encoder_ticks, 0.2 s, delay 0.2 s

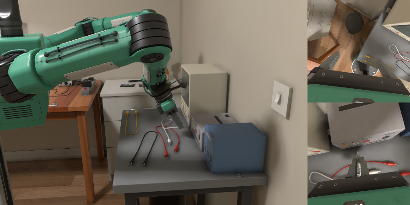R joints 110 33 -126 112 -113 65 -76, 612 -176 56, 43 -14 -89, -30 -95 0, 10. L joints 107 42 -93 87 -78 99 -134, 639 255 252, 0 0 -100, 0 -100 0, 110. Torso joints 550. Base. Camera 190 -1093 470, 31 90 -30, 94 -33 -2
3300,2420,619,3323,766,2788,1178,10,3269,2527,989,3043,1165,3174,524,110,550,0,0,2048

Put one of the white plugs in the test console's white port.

3287,2431,632,3324,758,2786,1155,0,3268,2527,988,3044,1164,3173,524,110,551,0,0,2048
